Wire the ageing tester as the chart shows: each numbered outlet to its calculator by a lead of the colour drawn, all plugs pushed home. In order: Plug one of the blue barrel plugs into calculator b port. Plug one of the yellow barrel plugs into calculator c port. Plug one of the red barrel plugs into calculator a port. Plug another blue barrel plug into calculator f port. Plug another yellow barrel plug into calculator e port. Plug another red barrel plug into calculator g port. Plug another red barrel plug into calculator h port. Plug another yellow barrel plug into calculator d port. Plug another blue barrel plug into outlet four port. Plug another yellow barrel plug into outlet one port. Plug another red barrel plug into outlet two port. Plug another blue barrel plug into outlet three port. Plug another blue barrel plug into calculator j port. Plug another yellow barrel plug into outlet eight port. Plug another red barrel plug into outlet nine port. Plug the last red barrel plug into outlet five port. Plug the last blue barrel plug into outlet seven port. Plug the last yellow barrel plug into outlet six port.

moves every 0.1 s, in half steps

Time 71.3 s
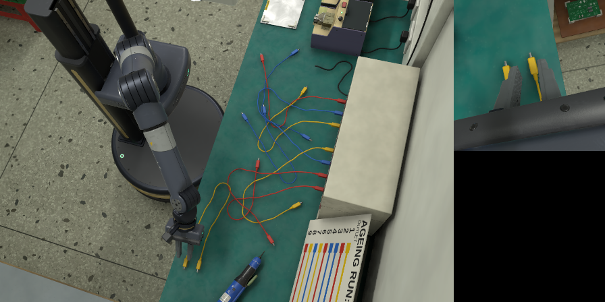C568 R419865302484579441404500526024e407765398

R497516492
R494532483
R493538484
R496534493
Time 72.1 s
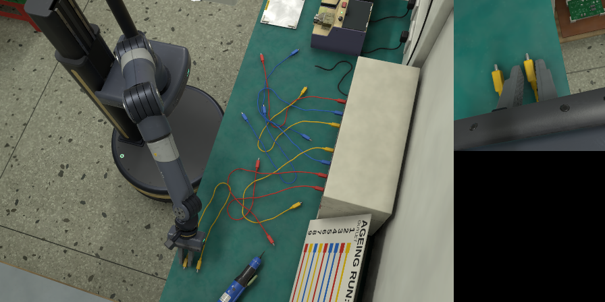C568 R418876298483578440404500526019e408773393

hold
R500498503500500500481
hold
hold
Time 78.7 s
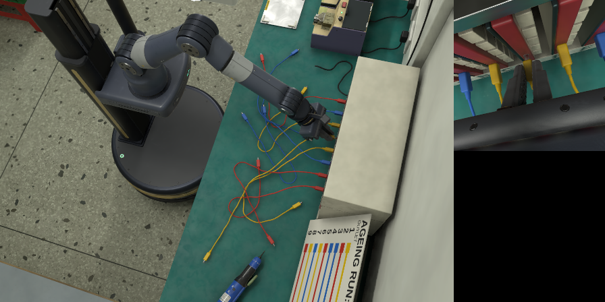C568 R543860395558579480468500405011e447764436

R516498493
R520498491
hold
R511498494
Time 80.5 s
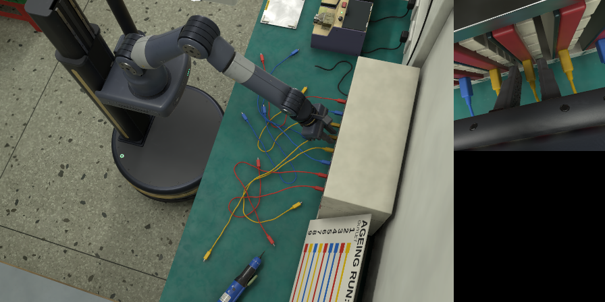C568 R544860394558579480468500405024e448765436

R465464513501500501500
R455470517501502504500
R451490519503506508500
R442504524506508514500
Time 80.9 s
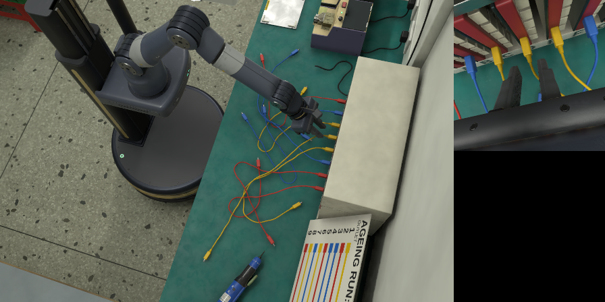C568 R535855398555581480466500406024e441757439

R437512527507510516500
R445520524507510516500
R461526517507508513500
R477536511506506511500
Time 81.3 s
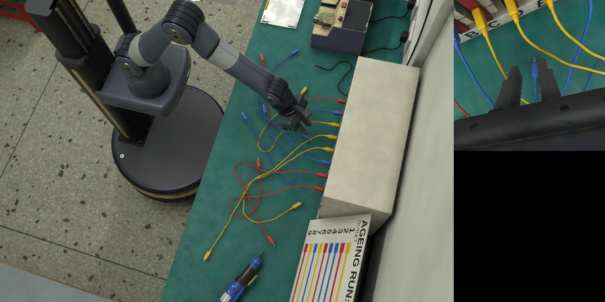C568 R524860403544588481459501409024e439754441

R492542506503504508500
R499528501501504504500
hold
hold
hold
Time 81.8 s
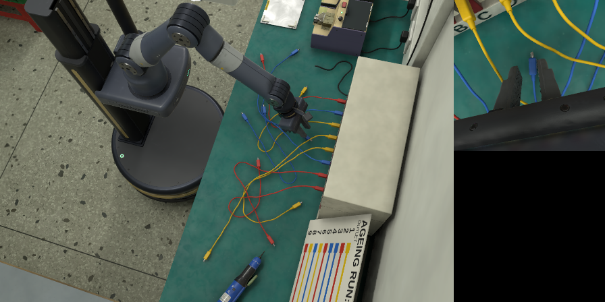C568 R523865403541589481457500410024e442757440

R500516497500496500500
R503534497500492500500
R503540497
R500536500
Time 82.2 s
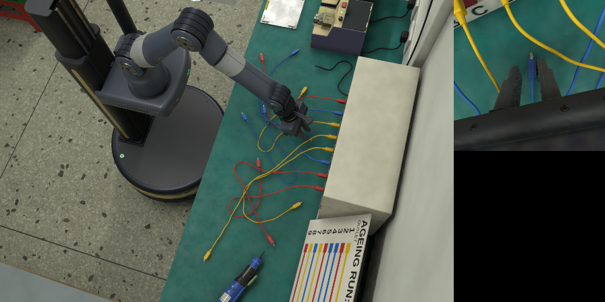C568 R524871403541589482460500408024e445760438

R499528501
R497520500
R497510500
hold
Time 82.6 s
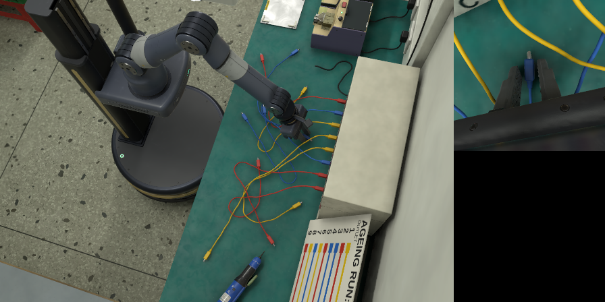C568 R524876403541589482460500408024e447763437

hold
R499498501499498499476
hold
R499498499500500500500
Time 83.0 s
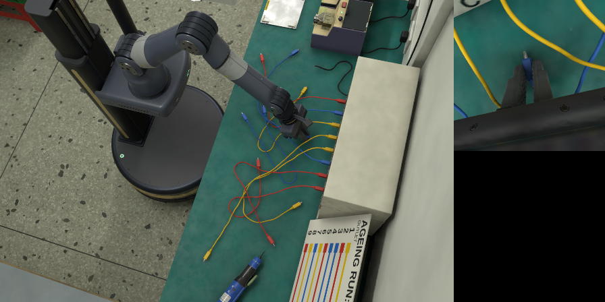C568 R524876403542589482461500408012e447763438

R499498499
hold
hold
hold
hold
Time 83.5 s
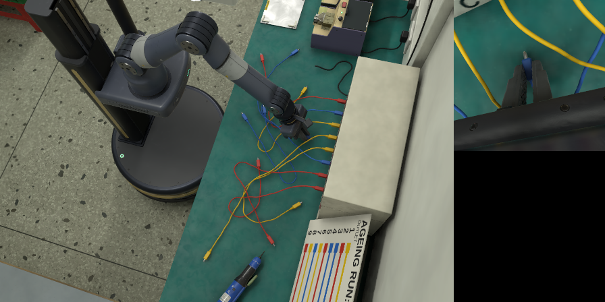C568 R524876403542589482460500408011e447763438

R496474504
R493448507500498500500
R490430513
R489426514500496500500
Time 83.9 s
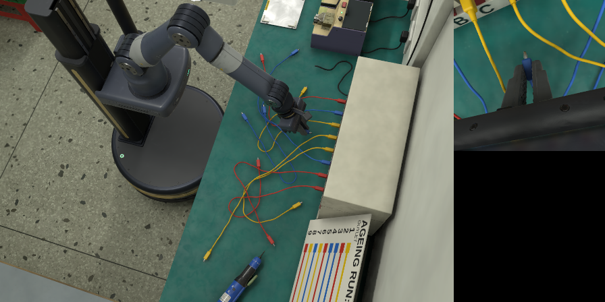C568 R523867404542589482461500408011e442757440

R497426506
R508428491500498500500
R518424484500498500500
R524420481500496500500
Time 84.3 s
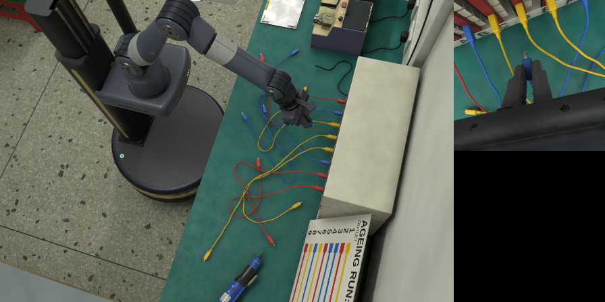C568 R525848403542589483464500407011e436751443

R527416481
R530414481500496500500
R531418483500496500500
R532424481500496500500
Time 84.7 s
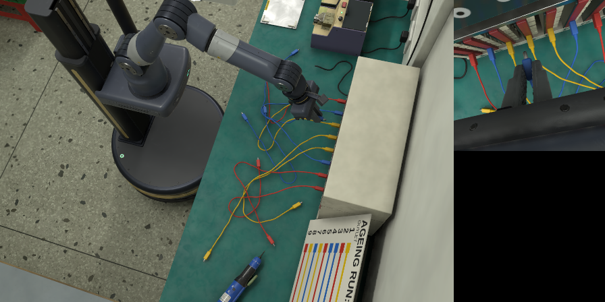C568 R532830400543589485467500406011e434750442

R528434483
R523452486500498500500
R524472487
R525488489
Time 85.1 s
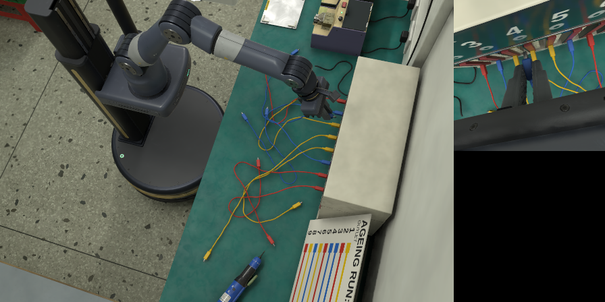C568 R538821396542589485468500405011e437753441

R517496494
R504498499
hold
hold
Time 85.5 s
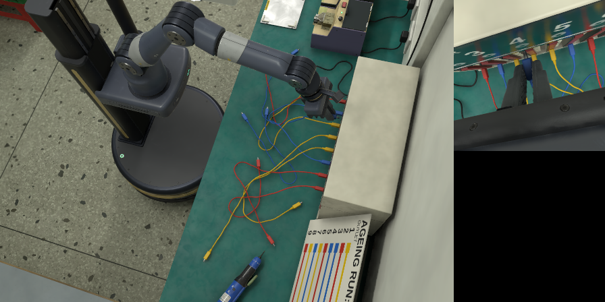C568 R540821396543589485468500405011e439755440

R506500497500500497500
R514500494499500496500
R517500494
R516498496
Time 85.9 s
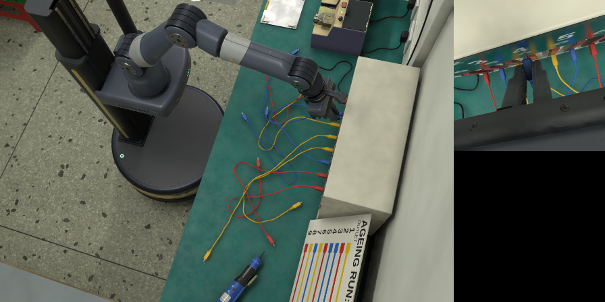C568 R542821395544588485468500405011e441756439

R518500493
R520500491500500497500
R516500493
hold
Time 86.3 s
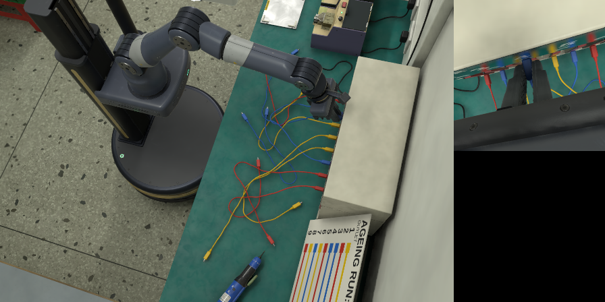C568 R544821395543589486468500405011e443759438

hold
R503500497
R497500500
R494500500
hold
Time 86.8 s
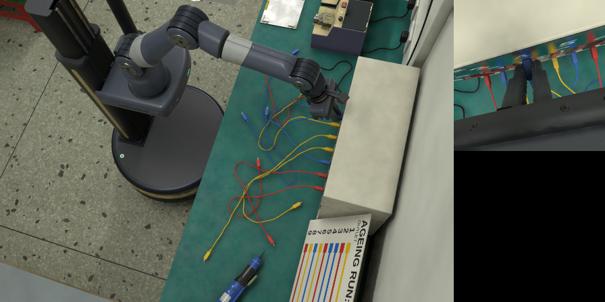C568 R544821395545588485468500405011e442757439

hold
R497500500500500500515
R497500500500500500513
hold
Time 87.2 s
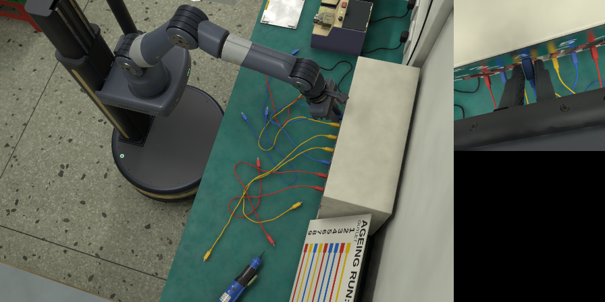C568 R544822395545588485468500405020e441757439

hold
hold
hold
R486478506500498500500
R475460514500494500500
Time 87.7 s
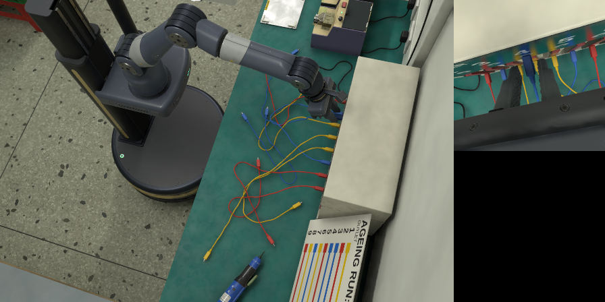C568 R542819396545588485469500405024e440756439

R470460524499488501500
R472476534500482503500
R473492547501474504500
R475508557501468504500
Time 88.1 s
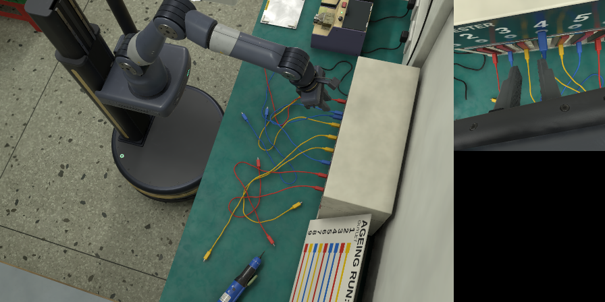C568 R536815404545589493485499401024e434750443

R478528565500462506500
R481546568500458506500
R483560568500458506500
R485566564500458506500
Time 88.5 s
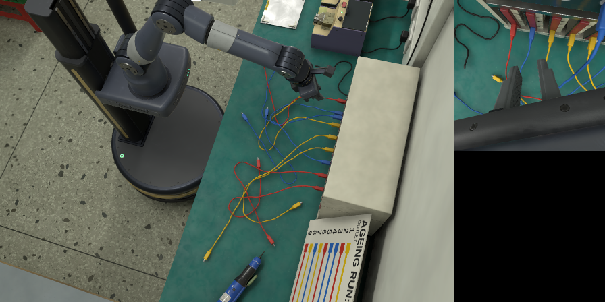C568 R532826419541591506516499401024e433748446

R486568562500458506500
R486566559500458506500
R485566561499458504500
R485568561500460503500
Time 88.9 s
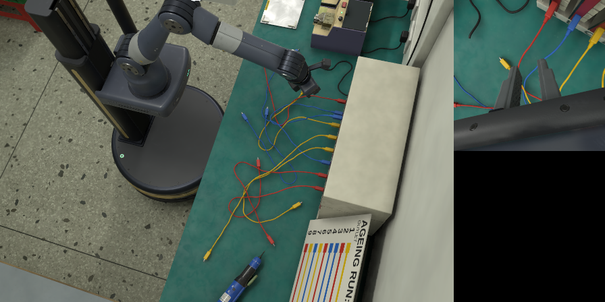C568 R530842433534592517547499412024e437751447

R485566561500460503500
R485566561500458503500
R485568558500460503500
R489566551500462503500
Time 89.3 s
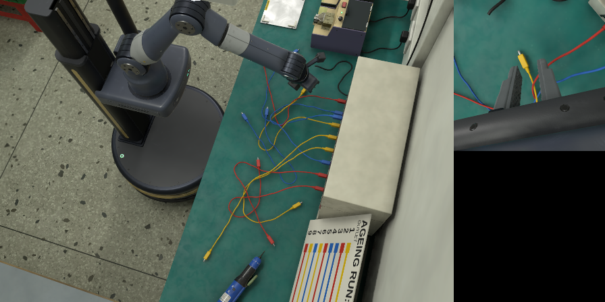C568 R527857445526593526571500430024e443755449

R490558538499470501500
R493546524500480500500
R496524510500490500500
hold
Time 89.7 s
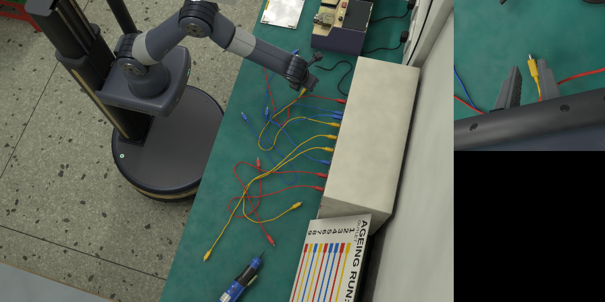C568 R526865450521593528580500440024e448760450

hold
R497516497497498503495
R496534496496496504500
R497540497496498504500
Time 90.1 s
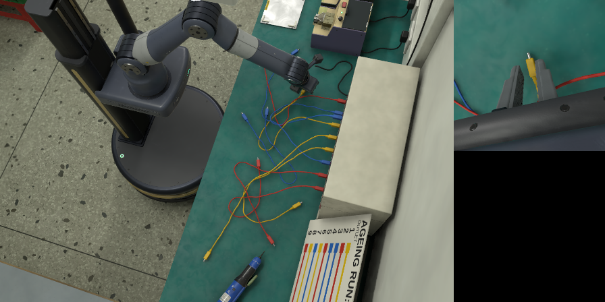C568 R526870449519594527581501441019e450762450

R497534497
R499526499
R499518499
R497508500
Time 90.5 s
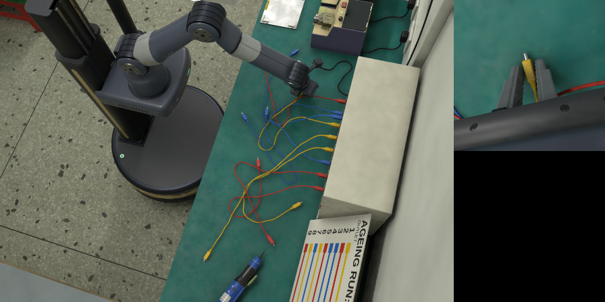C568 R526876449518595526581501441019e453765449

R497500500
hold
R499498499500498500481
hold
hold
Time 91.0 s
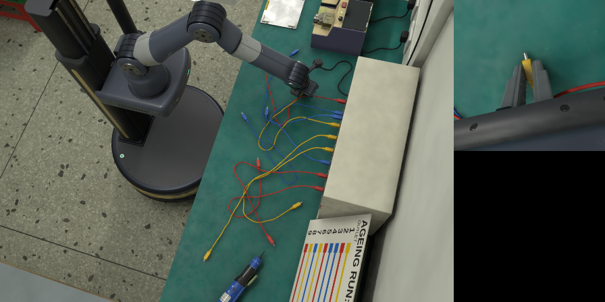C568 R526876449518595526581501442011e453766449

hold
R499498501
hold
hold
hold
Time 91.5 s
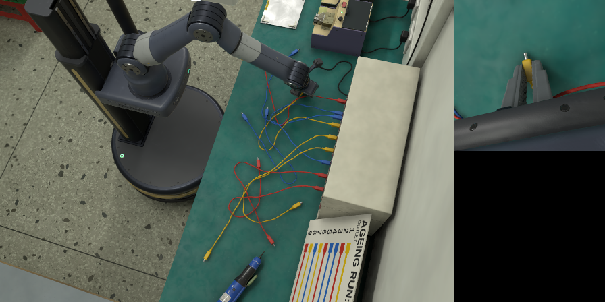C568 R526876449518595526581501442011e453766449

R499472499499506499500
R499442499499512499500
R503422497501526499500
R510414493501542499500
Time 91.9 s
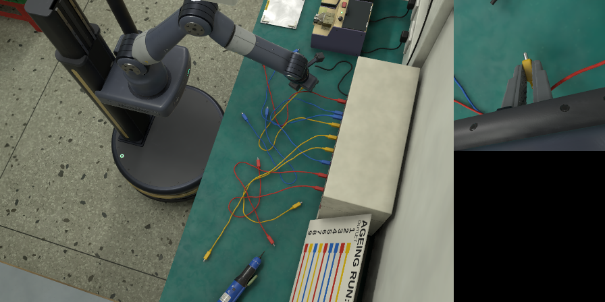C568 R527863449523595523571500430011e448760451

R520414486501552496500
R527420479501556496500
R531424469501556496500
R532426464503556494500
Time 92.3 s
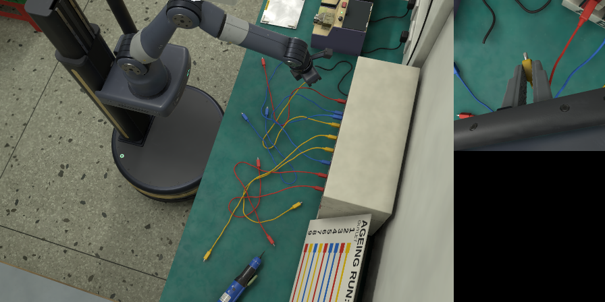C568 R533846443533594513537500407011e441753453

R535424462501558493500
R537426463501556493500
R538426462501556490500
R538430462500556489500
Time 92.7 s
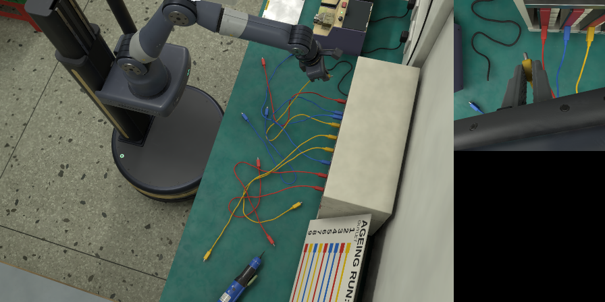C568 R540832436540592500500500400011e439751454

R537438466499550490500
R534452471499540493500
R531472477499526496500
R527488484500514497500
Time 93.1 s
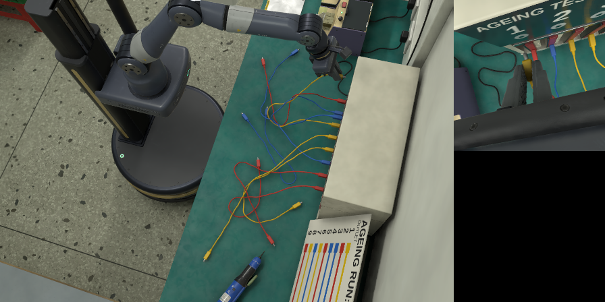C568 R549821429543589486469500405011e442753454

R516496493
hold
R497498500499500499500
hold
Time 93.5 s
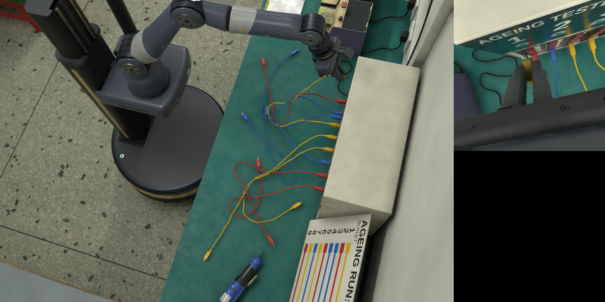C568 R550821429543589486468500405011e443755454

hold
R506500497
R514500494
R518500493
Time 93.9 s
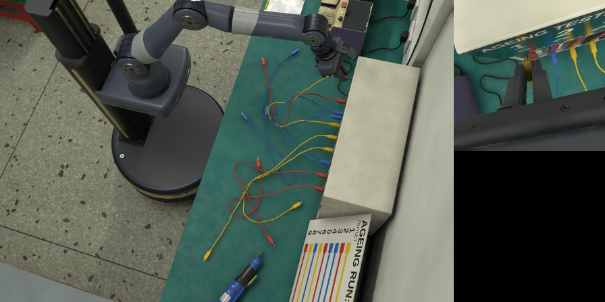C568 R553821428543589485468500405011e445756454

R517500491
R518498493
R520500491
R516500493
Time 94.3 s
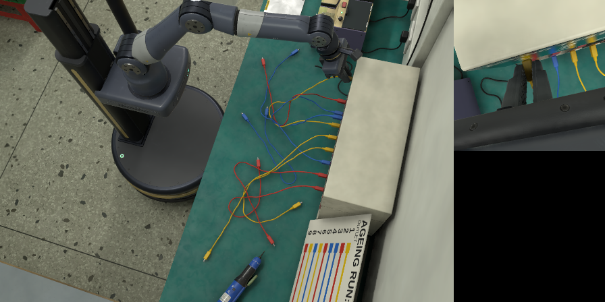C568 R555821427542590486468500405011e448760453

hold
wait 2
R503500497
R497500500
R496500501
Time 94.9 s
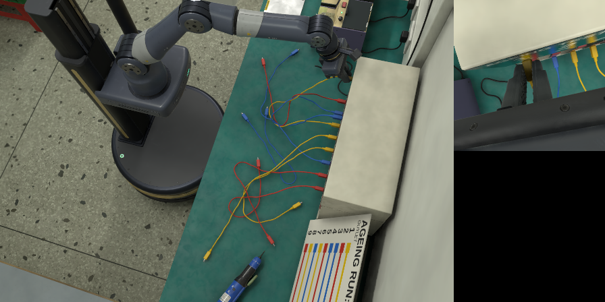C568 R555821427543589486468500405011e448759453

hold
hold
R496498499500500500514
R496498499501500501513
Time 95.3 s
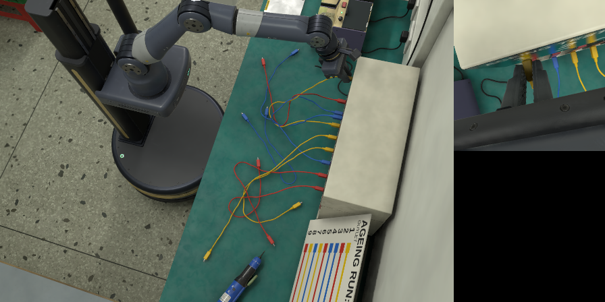C568 R555822427544589485468500405016e447758453

R497498500
R497498500500500500500
hold
hold
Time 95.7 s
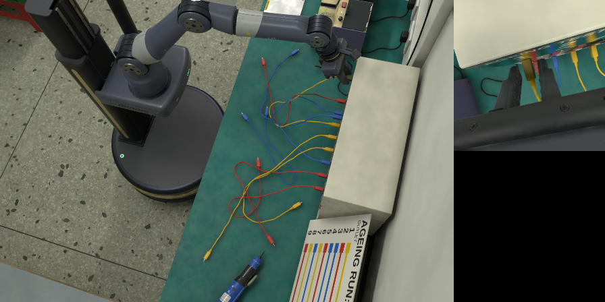C568 R555822427543589486468500405024e447758453

hold
R486482506500496500500
R472466512500492500500
R458466517500482500500
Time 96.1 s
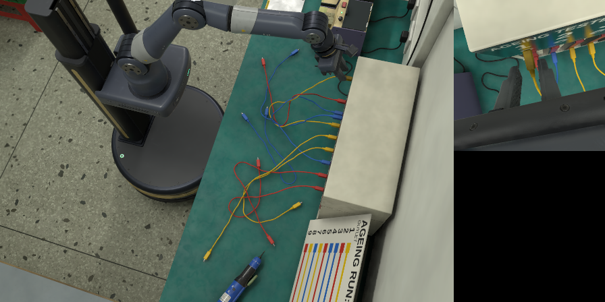C568 R552818429544589487471500404024e444755454

R449480523500472503500
R438498534500460503500
R430512543500450503500
R427524549499444504500
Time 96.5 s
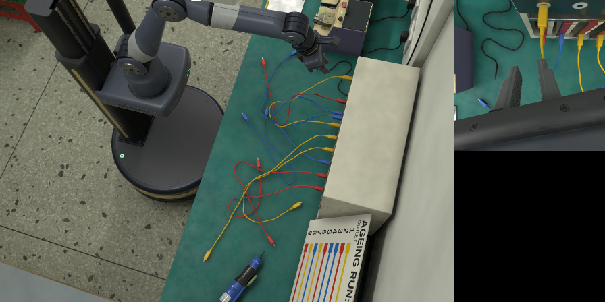C568 R537818437544590501505499400024e433746455

R431534553500442506500
R437544556500442506500
R438552557500442503500
R441556557500442503500
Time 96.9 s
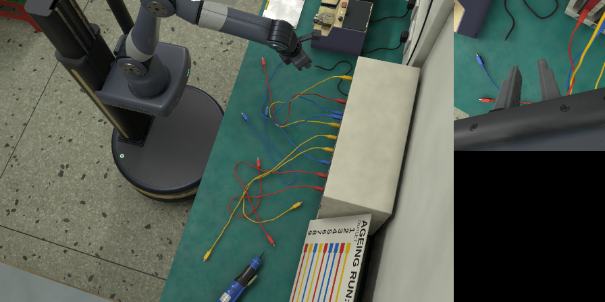C568 R524828450537591518547499412024e426742456

R442558556500442503500
R442558556501442501500
R441556554501442501500
R441556554501442501500
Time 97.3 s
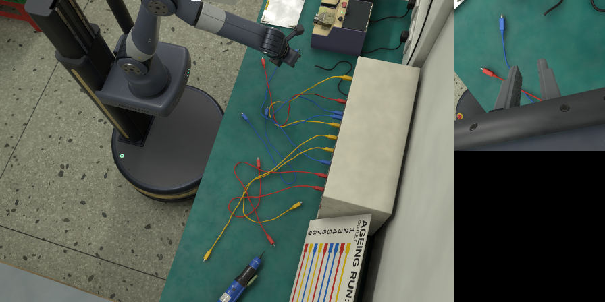C568 R511841462525591532580499440024e427742457

R441558557503442500500
R441558557503442500500
R441558554503442500500
R442558553506444500500
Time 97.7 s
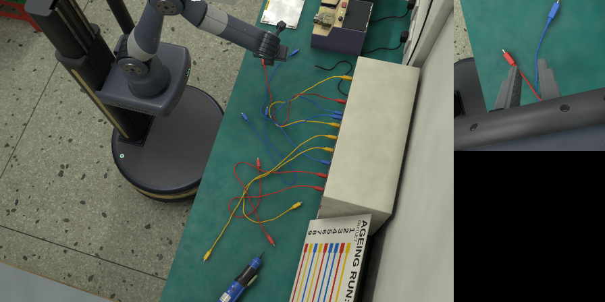C568 R500853473511591540597500475024e431745459

R445556550506446500500
R456548538506456500500
R470538524504472499500
R485522513503486500500
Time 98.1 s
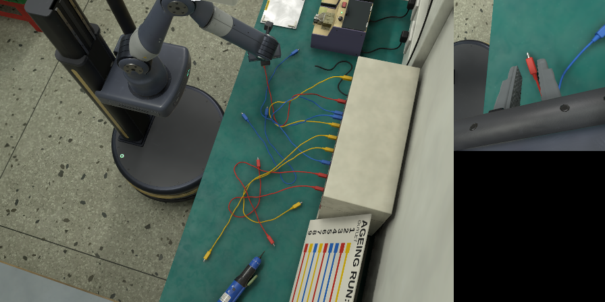C568 R491864482497589545600500507024e437749461

hold
R499498499
hold
R499502499500500500495
R499518501500496500500
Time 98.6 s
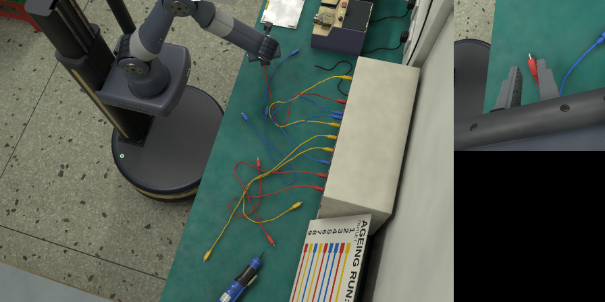C568 R490865482496589545600500509022e438749461

R500536506499494499500
R500542506499494499500
R497538503
R497530500
